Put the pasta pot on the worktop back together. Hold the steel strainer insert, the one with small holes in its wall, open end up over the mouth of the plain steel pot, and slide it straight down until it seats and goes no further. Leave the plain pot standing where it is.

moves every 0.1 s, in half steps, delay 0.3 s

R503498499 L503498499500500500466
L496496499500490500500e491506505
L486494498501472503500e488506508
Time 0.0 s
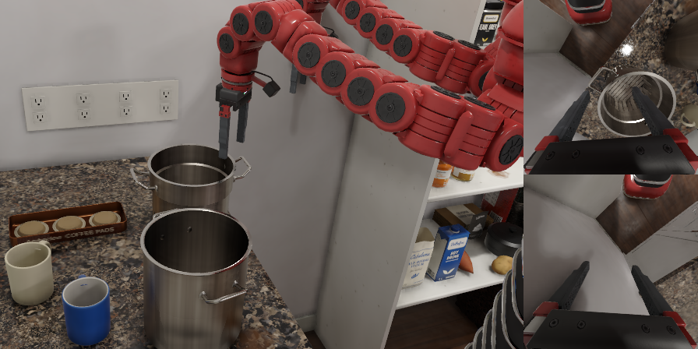C530 R541643632500600500462500408080e572575593 L498640519500600500462500408080e535572486

L472490495502448505500
L459488494504428506500
L452488489505414509500e480504503
L448488485507408509500
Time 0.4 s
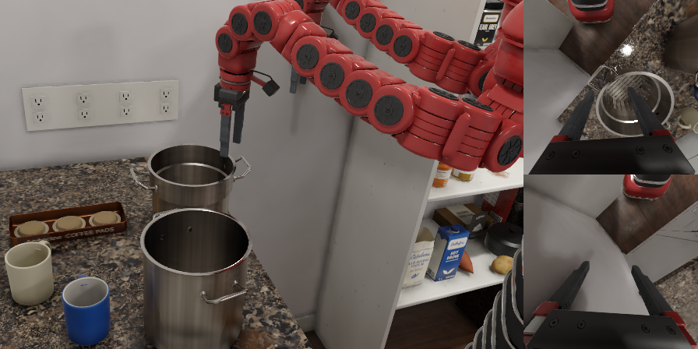C530 R541643632500600500462500408080e572575593 L496640519500600500469500405056e535573487

L447490481511404511500
L447492476513404512500e487502484
L451494472514404512500e491502475
Re499500504 L453494468516406513500e495504470
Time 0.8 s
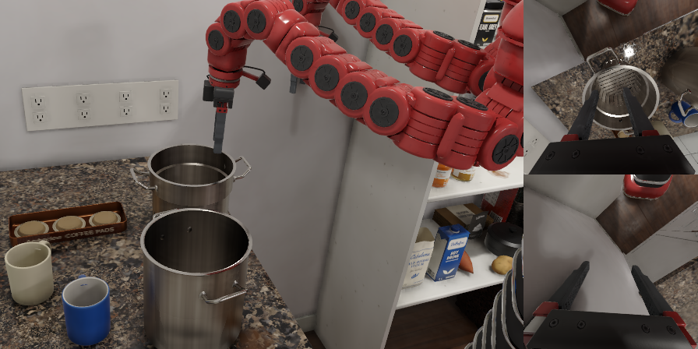C530 R541643632500600500462500408080e572575593 L488638518495600502515503401046e532573487

L453494466521406513500
L458498466523408512500
L460498465524408510500
L465502464526408510500
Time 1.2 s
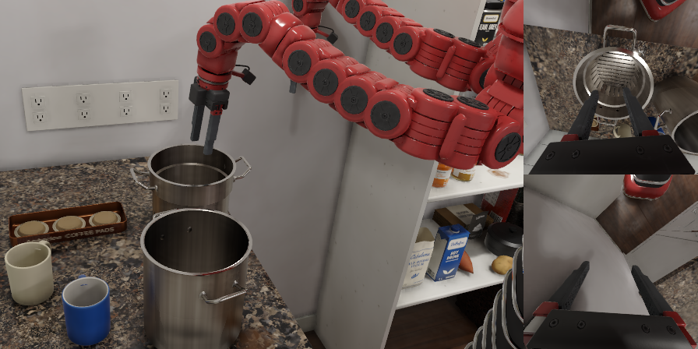C530 R541643632500600500462500408080e572574593 L480637514487599505562512423046e531574483

L467500463529410509500
L471500460530410510500e513544468
L476504462534410507500e513554477
L479502461534410507500e517558490
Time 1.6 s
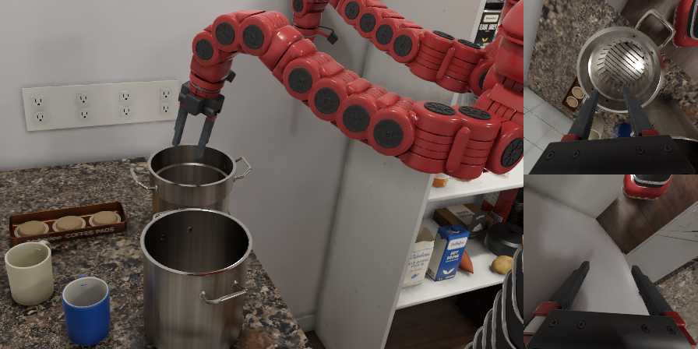C530 R541643632500600500462500408080e572575593 L473638508478597509591524465046e531579478

L483504461537410504500e519570506
L490506461538412502500e522576526
L499512461541412499500e520578536
L504514463541412499500e521572545
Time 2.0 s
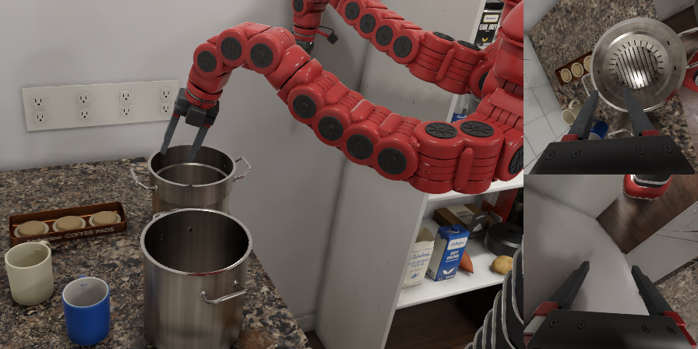C530 R541643632500600500462500408080e572575593 L469638502468594513594529517046e534587474

L512518464541412495500
L517516468539416494500
L518512473533428494500
L518510483526444493500
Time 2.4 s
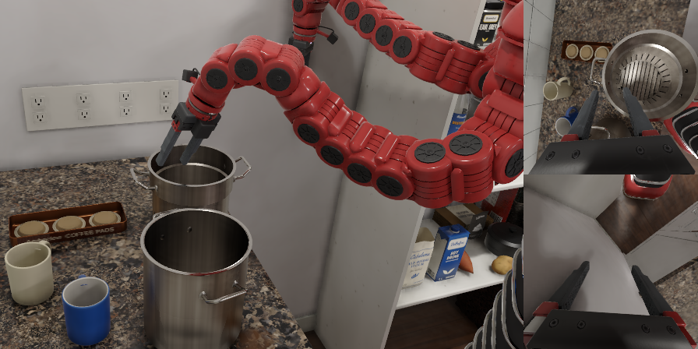C530 R541643632500600500462500408080e572575593 L468639496461590517573520565046e538599478

L515506491517464496500
L510502496510480497500
hold
hold
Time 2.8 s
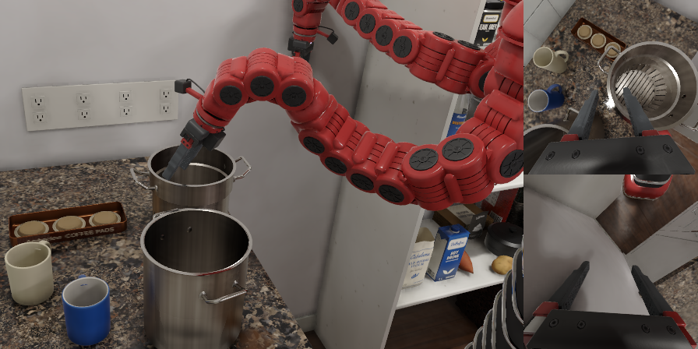C530 R541643632500600500462500408080e572575593 L470642492457588518543503590046e541606483

hold
hold
hold
hold
L506496500
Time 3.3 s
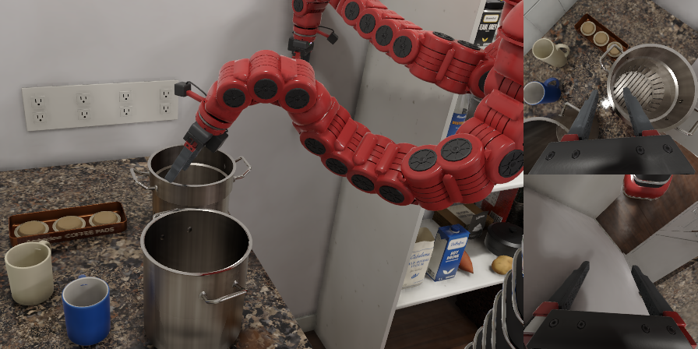C530 R541643632500600500462500408080e572575593 L471642491457588518538500593046e542607484

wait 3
L503496499
hold
hold
L498508499
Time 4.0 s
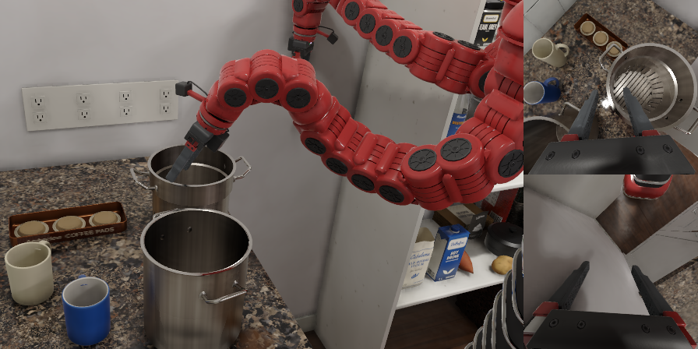C530 R541643632500600500462500408080e572575593 L471642491457588518538500593046e543607485

L493524501
L486544503
L481558505
L479560504
L481552505
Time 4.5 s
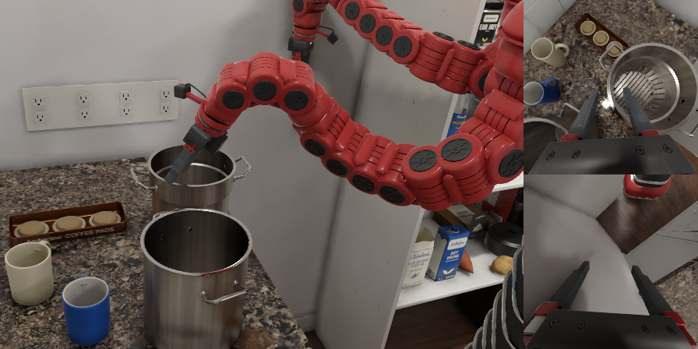C530 R541643632500600500462500408080e572575593 L470644491457588518538500593046e542607484

L488536504
L493522501
hold
L500502500499500502500
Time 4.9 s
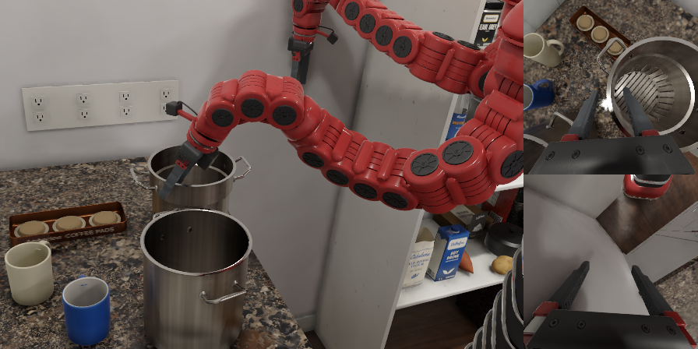C530 R541643632500600500462500408080e572575593 L467654492457589518538500593046e541612482

hold
hold
hold
L503496499500500500460
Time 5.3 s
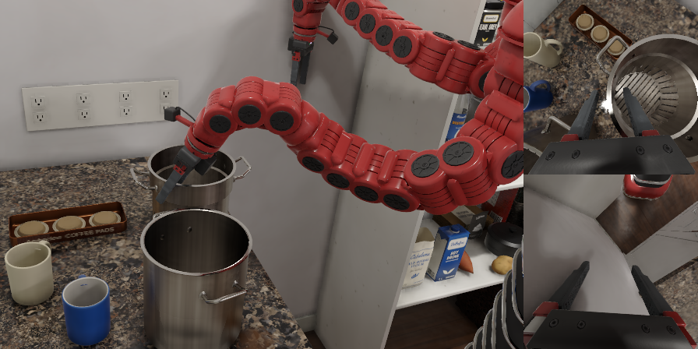C530 R541643632500600500462500408080e572575593 L466656492457588518538500593046e541614482

L503496499500500500460
L503496499500500500460
L503498499500500500460
L503498499500500500472
hold
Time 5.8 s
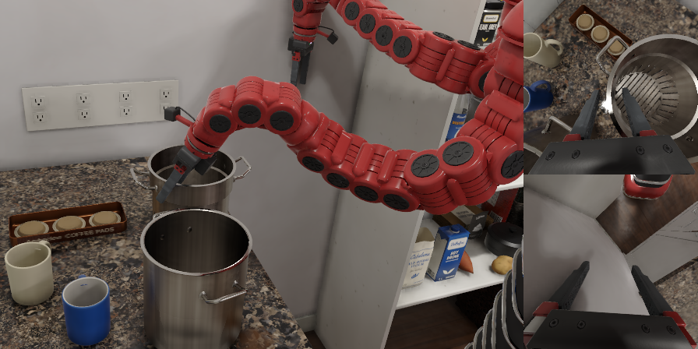C530 R541643632500600500462500408080e572575593 L466656492457588517538500593035e541614482

L503498499
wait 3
R503496499 L503496499
R503486499e499484504 L503486499e499486497
R503470499e499468504 L503470499e499470497
R504450500e499452504 L502448501e497450497
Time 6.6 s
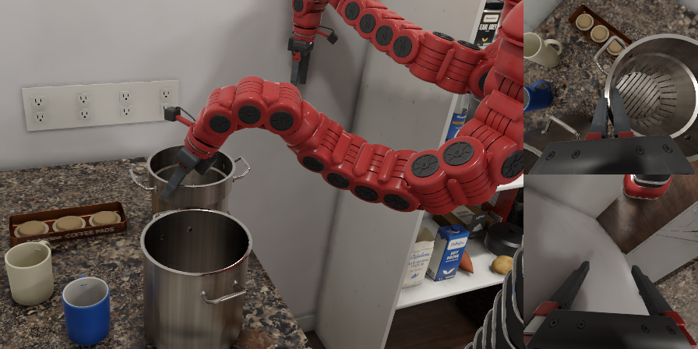C530 R541643632500600500462500408080e572575593 L466656493457588518538500593007e541614482

R505436498e499442504 L504430501e496438494
R507430499e497438503 L506420500e494432489
R505440498e496442505 L506430500504500500500e496438490
R504442500e496442505 L504434500e496440490
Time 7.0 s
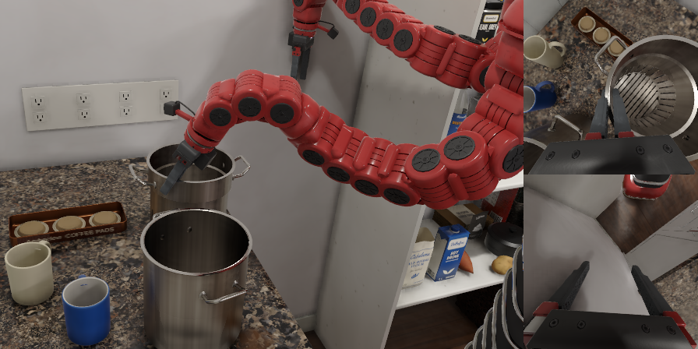C530 R541638632500600500462500408080e572571593 L466652492457589516538502593007e542611483

R503444499e498442506 L504438501504500500500e497442492
R503448499e498444506 L504444501e497444492
R504462500e499458504 L504458501e499460493
Le495478491
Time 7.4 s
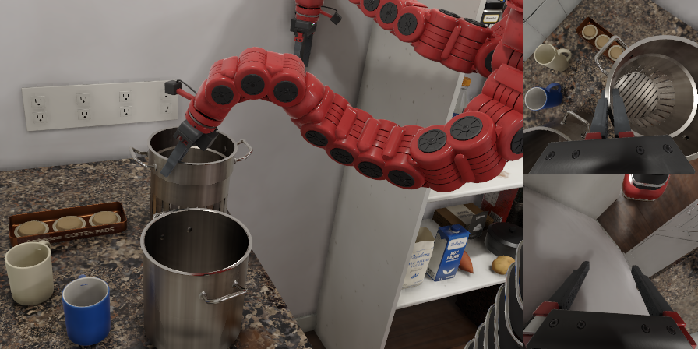C530 R541630632500600500462500408080e572562593 L466642492456588516538501593007e541601483

hold
hold
hold
L504492500504500500500
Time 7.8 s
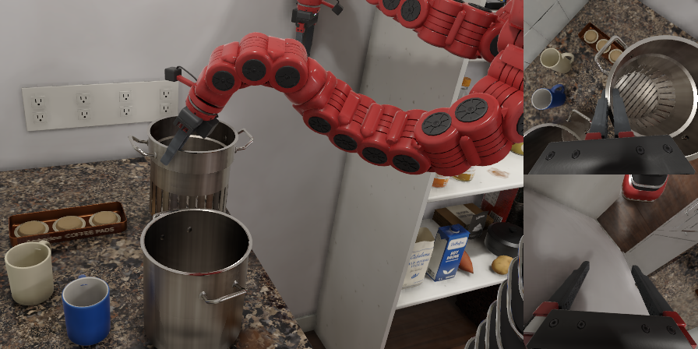C530 R542623632500600500462500408080e572555593 L466636492456588517538501593007e542594483

hold
L506488500
L503470499503504497500
L498444499505508498500
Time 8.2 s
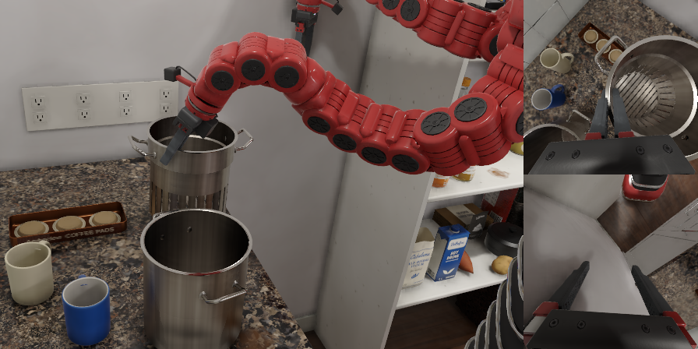C530 R541623632500600500462500408080e572555593 L466636492456588517538501593007e541594483

L493412497506514496500
L488386493510516497500
L488370487510520497500e455388398
L492364471510520497500e459372378
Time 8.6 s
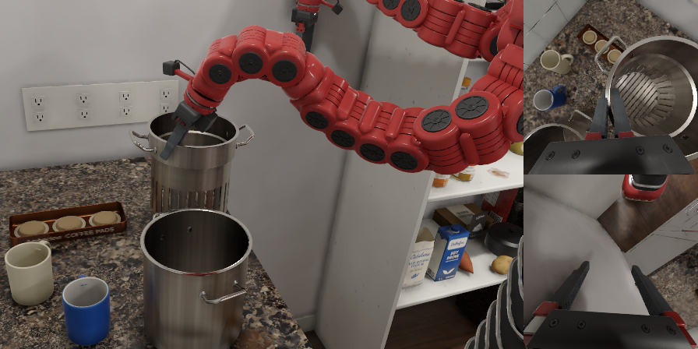C530 R541623632500600500462500408080e572555593 L465631493458589519540500591007e540592481

L498370445512518496500e472366361
L508390415513512494500e486374352
L518422386516504493500
L526452366515498495500
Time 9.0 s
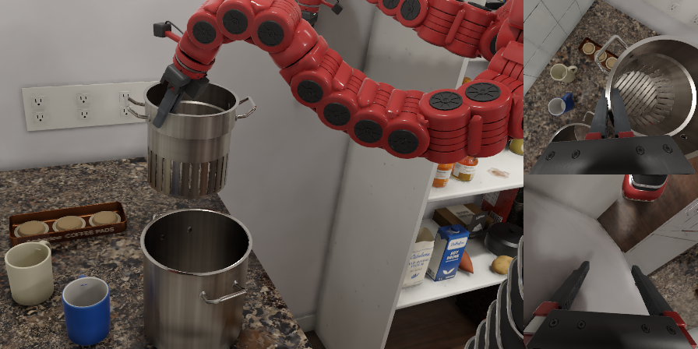C530 R541623632500600500462500408080e572554593 L462612490462589525550497587007e533575467

L534474358512494496500e539454367
L541492357510490496500
L554502356509486493500e562464372
L566500358514486493500e565492388
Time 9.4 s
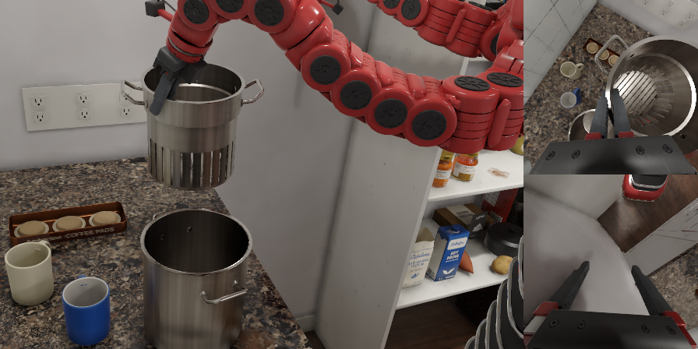C530 R542623632500600500462500408080e572554593 L464600473466588532553490584007e532561446

R504498500 L567500372511486494500
L566504391511488494500e555502417
R502498501 L552502415509490495500
L538500438508490497500
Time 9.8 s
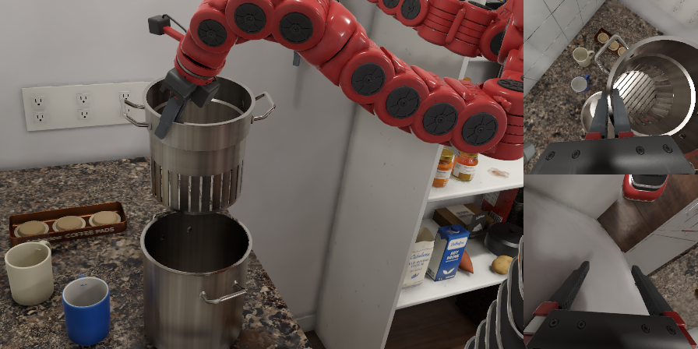C530 R541623632500600500462500408080e572554593 L471601450465588533547486587007e541557427

L528498464
L516496481
hold
hold
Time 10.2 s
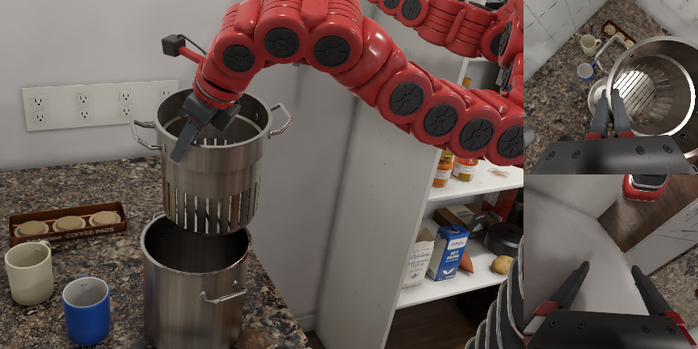C530 R541623632500600500462500408080e572554593 L479602436465587534541481589007e549558415

hold
hold
hold
hold
L507492505
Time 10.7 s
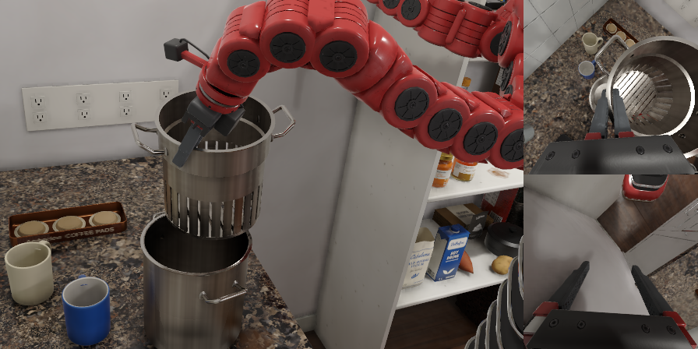C530 R541623632500600500462500408080e572554593 L480602434465587534540481590007e551559414

R504498501 L508492507
hold
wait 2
L505496498
L499500480500500494500
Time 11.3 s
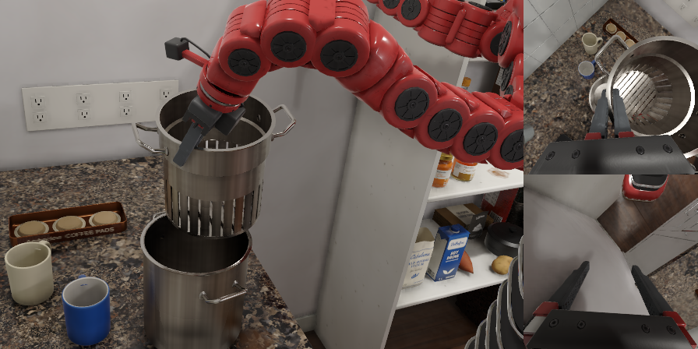C530 R541623632500600500462500408080e572554593 L480602435465587534540481590007e551559414

L492506460499502491500
L486510445497502486500
L483512439497500486500
L482510448
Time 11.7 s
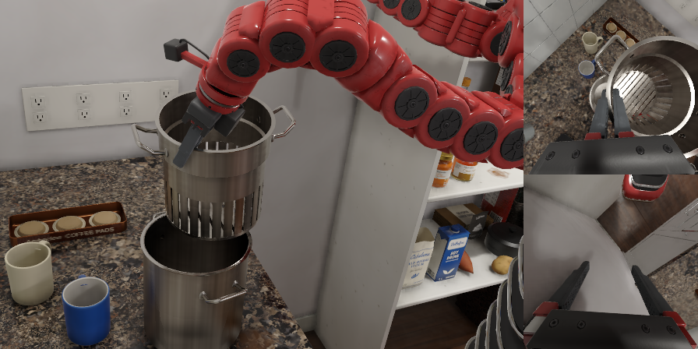C530 R541623632500600500462500408080e572554593 L480602434465587534540481590007e550559413

L485514462
L483512472e470492499
L483508474e467500502
Re499498502 L482504475e464494503
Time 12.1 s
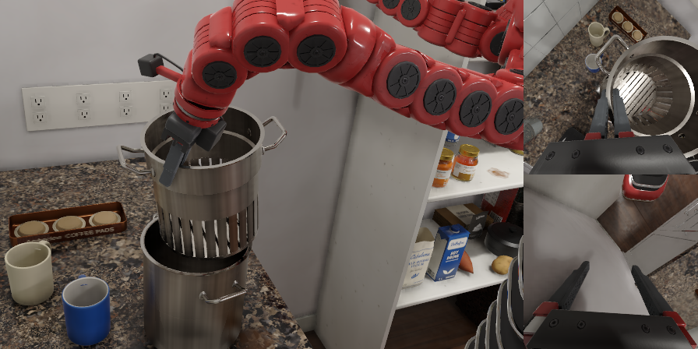C530 R541623632500600500462500408080e572554593 L476606424472591532540481590007e544552410

L482500480
L490498487499500502500
L503496497496500505500
L513496505488500508500
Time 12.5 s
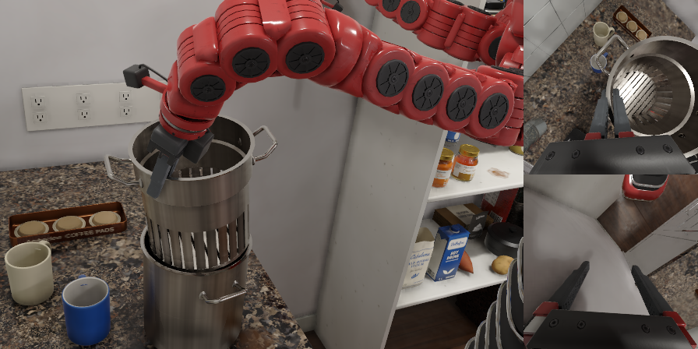C530 R541623632500600500462500408080e572555593 L472608420472591532540481590007e540551410

L521494513487498512500
R504498500 L524498521488500514500
L523494522490500515500
L520498521493500512500
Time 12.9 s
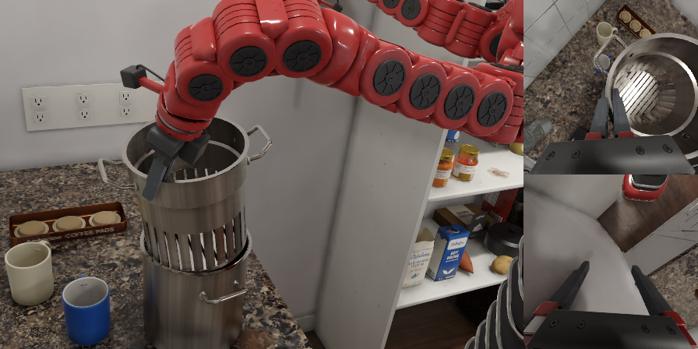C530 R541623632500600500462500408080e572554593 L471608419470591528540486590007e540551410

R504498501 L516502515e527516513
hold
L509500504
hold
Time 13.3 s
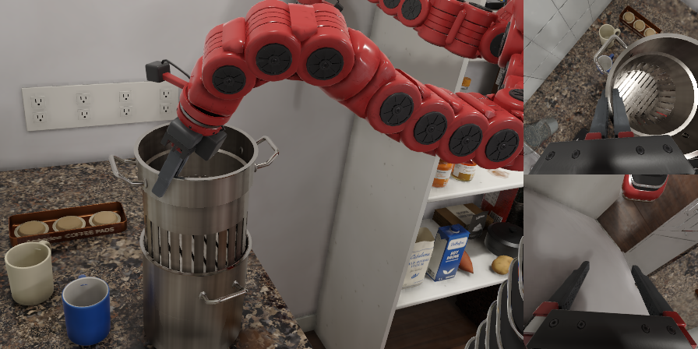C530 R541623632500600500462500408080e572554593 L474609422463591521541495591007e546561414

R504498500 L506492502504500500500
hold
hold
hold
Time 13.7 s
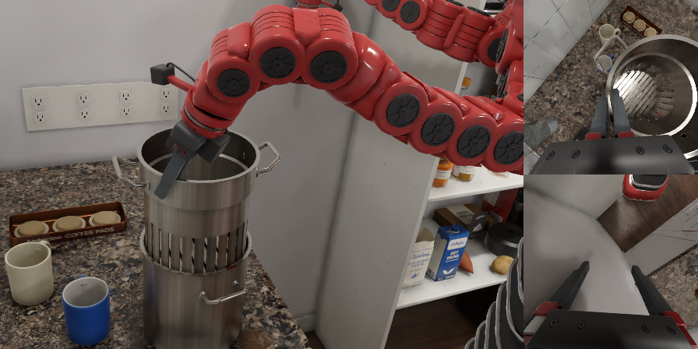C530 R541623632500600500462500408080e572555593 L475610422463590521541496591007e548561413

L506514507500500500500
L505536509500502500500
L506556511497502501500
L507562514
L508564512e504554521
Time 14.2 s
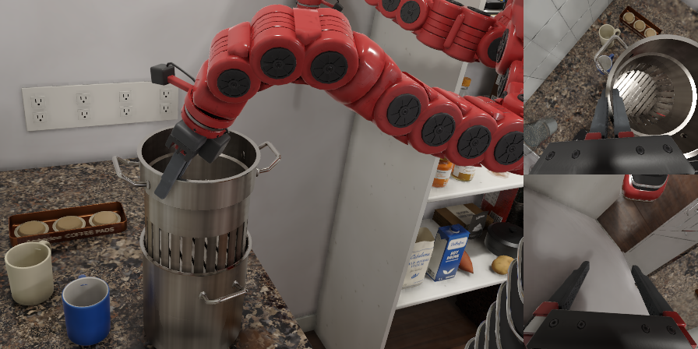C530 R541623632500600500462500408080e572555593 L475610422463590521541496591007e548562413

L509562510e497566523
L509564510e496570526
L507564509e494570530
L507560509e494566530
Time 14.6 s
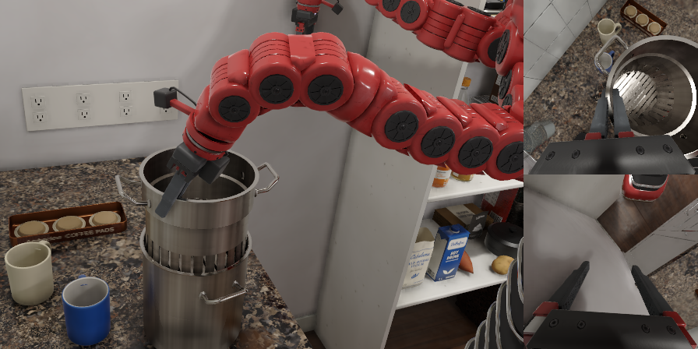C530 R541623632500600500462500408080e572555594 L475619424462590519541499591007e550568416

L506554507500500500500e494562532
L506548507e494552530
L507538505e493542523
L506532507e494534521
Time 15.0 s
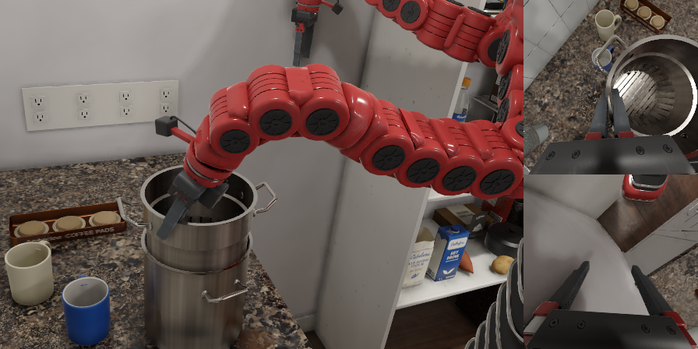C530 R541623632500600500462500408080e572555594 L475631424462590519542498591007e550579419

L506526507e493530519
L506518507
hold
hold
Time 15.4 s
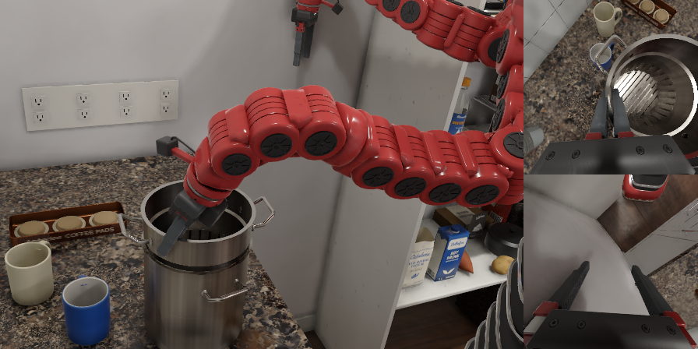C530 R541623632500600500462500408080e572555594 L475638424461590519542499591007e549586423

hold
L504494501503500499500
hold
hold
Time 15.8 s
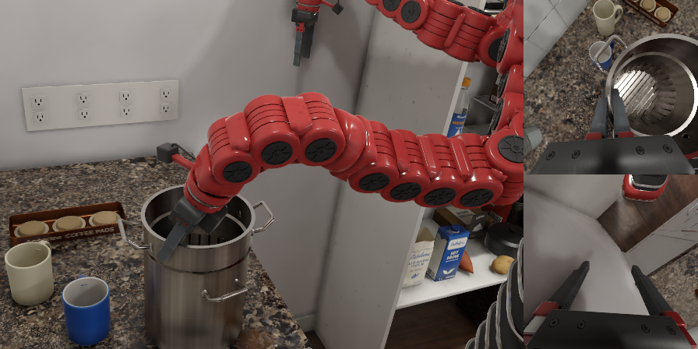C530 R542623632500600500462500408080e572555594 L475640424461590519542499591007e549589425

hold
hold
hold
hold
hold
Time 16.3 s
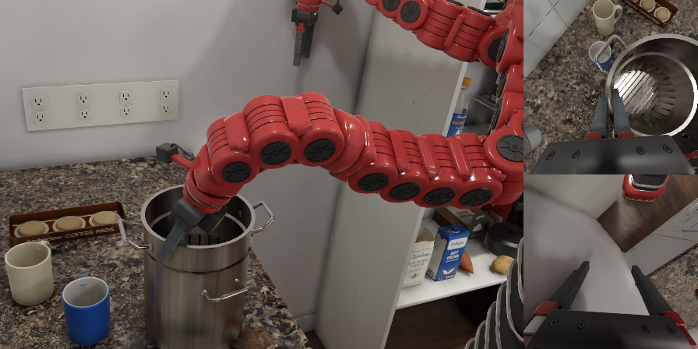C530 R541623632500600500462500408080e572555594 L475640424461590519542498591007e549589424

L504494501503500499500
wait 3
L504496501499500502539
hold
hold
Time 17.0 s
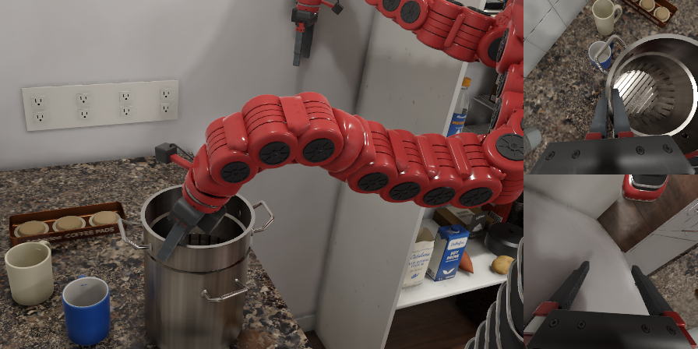C530 R541623632500600500462500408080e572555593 L475640424462590520542498591007e548588424

hold
hold
hold
L506496502
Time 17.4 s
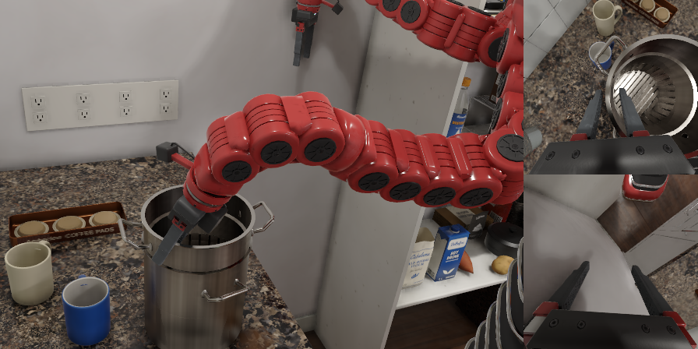C530 R541623632500600500462500408080e572555593 L475640424461590519542499591038e549589424

L510480502498500499500e496498511
L517462500e493496519
L522432494499500502500
L528412485503502508500
L531410476508506516500
